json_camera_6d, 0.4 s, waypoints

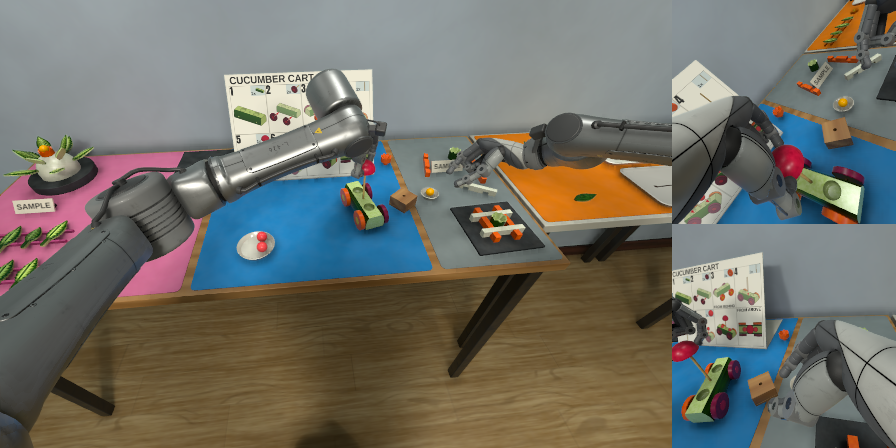R 283 -115 709, -70 55 46, -9 -70 71, 17, tips 15 28 134, 17 74 135, 7 47 81, -11 44 71. L 71 -133 715, 8 71 70, -41 66 -62, 25, tips 15 -21 122, 17 -77 124, 7 -48 70, -11 -46 62. Base. Camera 556, 0 -71 -71
{"right": {"position": [0.283, -0.115, 0.709], "rotation": [-0.707, -0.455, -0.541, -0.087, -0.704, 0.705], "gripper": 0.017, "thumb": [0.015, 0.028, 0.134], "index": [0.017, 0.074, 0.135], "middle": [0.007, 0.047, 0.081], "ring": [-0.011, 0.044, 0.071]}, "left": {"position": [0.071, -0.133, 0.715], "rotation": [0.907, 0.237, -0.349, -0.413, 0.663, -0.624], "gripper": 0.025, "thumb": [0.015, -0.021, 0.122], "index": [0.017, -0.077, 0.124], "middle": [0.007, -0.048, 0.070], "ring": [-0.011, -0.046, 0.062]}, "base": [0.000, 0.000, 0.000]}

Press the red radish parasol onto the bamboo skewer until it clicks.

{"right": {"position": [0.283, -0.115, 0.709], "rotation": [-0.708, -0.454, -0.541, -0.087, -0.704, 0.705], "gripper": 0.016, "thumb": [0.015, 0.027, 0.134], "index": [0.017, 0.074, 0.135], "middle": [0.007, 0.047, 0.081], "ring": [-0.011, 0.044, 0.071]}, "left": {"position": [0.071, -0.130, 0.718], "rotation": [0.906, 0.242, -0.347, -0.415, 0.667, -0.619], "gripper": 0.010, "thumb": [0.015, -0.027, 0.122], "index": [0.018, -0.072, 0.122], "middle": [0.007, -0.048, 0.070], "ring": [-0.011, -0.046, 0.062]}, "base": [0.000, 0.000, 0.000]}
